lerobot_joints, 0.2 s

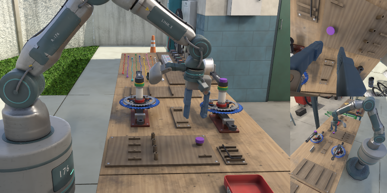R joints -19 34 91 4 59 -91, 568 197 104, -9 2 -100, -95 -30 8, 45. Torso joints 159. Base. Camera 680 -838 513, -24 92 -32, 97 26 0
{"j1.pos": -18.8, "j2.pos": 34.2, "j3.pos": 91.4, "j4.pos": 3.6, "j5.pos": 58.8, "j6.pos": -90.8, "grip.pos": 50, "t1.pos": 158.6, "forward.pos": 0.0, "left.pos": 0.0, "turn_left.pos": 0.0}

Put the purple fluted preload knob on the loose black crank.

{"j1.pos": -16.9, "j2.pos": 38.8, "j3.pos": 88.5, "j4.pos": 0.3, "j5.pos": 57.3, "j6.pos": -90.7, "grip.pos": 50, "t1.pos": 158.6, "forward.pos": 0.0, "left.pos": 0.0, "turn_left.pos": 0.0}
